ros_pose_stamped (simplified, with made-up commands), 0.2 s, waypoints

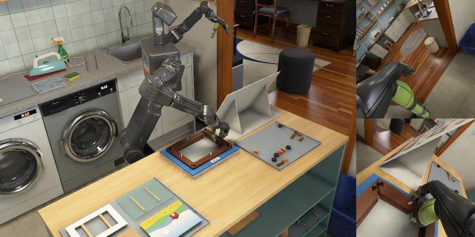R 199 -444 55, -4 6 -100, 92 38 -1, 25, tips 15 26 124, 23 66 125, 7 66 125, -10 42 56, -22 42 51. L 507 337 331, 0 0 -100, -100 0 0, 96, tips 15 12 123, 21 -106 124, 4 -106 125, -13 -107 122, -28 -104 102. Base. Camera -333 -1862 1061, 19 84 -50, 96 -26 -6
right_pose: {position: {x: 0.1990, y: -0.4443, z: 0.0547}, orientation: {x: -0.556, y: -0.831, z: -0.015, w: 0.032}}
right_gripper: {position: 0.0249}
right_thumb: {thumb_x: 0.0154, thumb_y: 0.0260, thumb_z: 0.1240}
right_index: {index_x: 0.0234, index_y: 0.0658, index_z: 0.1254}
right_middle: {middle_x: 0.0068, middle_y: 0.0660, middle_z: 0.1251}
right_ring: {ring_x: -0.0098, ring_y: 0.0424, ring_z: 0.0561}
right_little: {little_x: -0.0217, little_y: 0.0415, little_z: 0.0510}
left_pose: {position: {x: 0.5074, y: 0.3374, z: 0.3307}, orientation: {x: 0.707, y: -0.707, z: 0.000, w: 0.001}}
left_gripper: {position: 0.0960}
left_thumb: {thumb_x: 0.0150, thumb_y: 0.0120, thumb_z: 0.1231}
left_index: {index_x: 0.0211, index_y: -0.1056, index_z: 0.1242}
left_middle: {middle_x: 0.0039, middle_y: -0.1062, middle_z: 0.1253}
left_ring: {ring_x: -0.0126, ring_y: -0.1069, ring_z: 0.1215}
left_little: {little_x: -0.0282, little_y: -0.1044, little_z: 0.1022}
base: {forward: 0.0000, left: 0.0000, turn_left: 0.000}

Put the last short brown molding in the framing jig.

right_pose: {position: {x: 0.1994, y: -0.4452, z: 0.0522}, orientation: {x: -0.554, y: -0.832, z: -0.014, w: 0.031}}
right_gripper: {position: 0.0106}
right_thumb: {thumb_x: 0.0163, thumb_y: 0.0426, thumb_z: 0.1196}
right_index: {index_x: 0.0230, index_y: 0.0572, index_z: 0.1235}
right_middle: {middle_x: 0.0060, middle_y: 0.0574, middle_z: 0.1222}
right_ring: {ring_x: -0.0099, ring_y: 0.0418, ring_z: 0.0562}
right_little: {little_x: -0.0209, little_y: 0.0407, little_z: 0.0519}
left_pose: {position: {x: 0.5069, y: 0.3380, z: 0.3308}, orientation: {x: 0.707, y: -0.707, z: 0.000, w: 0.001}}
base: {forward: -0.0001, left: -0.0001, turn_left: 0.000}
